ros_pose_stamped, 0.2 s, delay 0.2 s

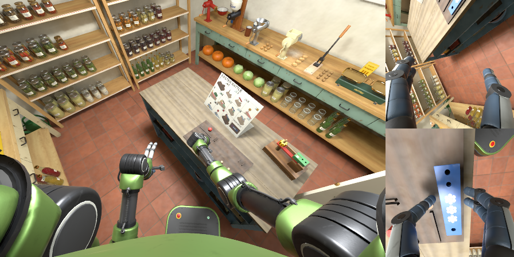R 539 -40 35, 0 0 -100, -68 74 0, 54, tips 0 -36 146, 12 35 146, -12 35 146. L 370 222 270, 69 0 -72, -72 0 -69, 126, tips 0 75 145, 12 -74 147, -12 -74 147. Base. Camera 102 5 987, 54 3 -84, 6 -100 0
right_pose: {position: {x: 0.5391, y: -0.0401, z: 0.0352}, orientation: {x: 0.363, y: -0.932, z: 0.002, w: 0.000}}
right_gripper: {position: 0.0537}
right_thumb: {thumb_x: 0.0000, thumb_y: -0.0361, thumb_z: 0.1457}
right_index: {index_x: 0.0115, index_y: 0.0346, index_z: 0.1464}
right_middle: {middle_x: -0.0115, middle_y: 0.0348, middle_z: 0.1465}
left_pose: {position: {x: 0.3703, y: 0.2218, z: 0.2705}, orientation: {x: -0.656, y: 0.655, z: -0.265, w: 0.265}}
left_gripper: {position: 0.1261}
left_thumb: {thumb_x: 0.0000, thumb_y: 0.0752, thumb_z: 0.1454}
left_index: {index_x: 0.0115, index_y: -0.0740, index_z: 0.1466}
left_middle: {middle_x: -0.0115, middle_y: -0.0740, middle_z: 0.1466}
base: {forward: 0.0000, left: 0.0000, turn_left: 0.000}

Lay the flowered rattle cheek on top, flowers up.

right_pose: {position: {x: 0.5391, y: -0.0396, z: 0.0254}, orientation: {x: 0.363, y: -0.932, z: 0.002, w: -0.001}}
right_gripper: {position: 0.0538}
right_thumb: {thumb_x: 0.0000, thumb_y: -0.0356, thumb_z: 0.1457}
right_index: {index_x: 0.0115, index_y: 0.0347, index_z: 0.1463}
right_middle: {middle_x: -0.0115, middle_y: 0.0344, middle_z: 0.1464}
left_pose: {position: {x: 0.3702, y: 0.2217, z: 0.2705}, orientation: {x: -0.656, y: 0.655, z: -0.265, w: 0.265}}
left_index: {index_x: 0.0115, index_y: -0.0741, index_z: 0.1465}
left_middle: {middle_x: -0.0115, middle_y: -0.0741, middle_z: 0.1465}
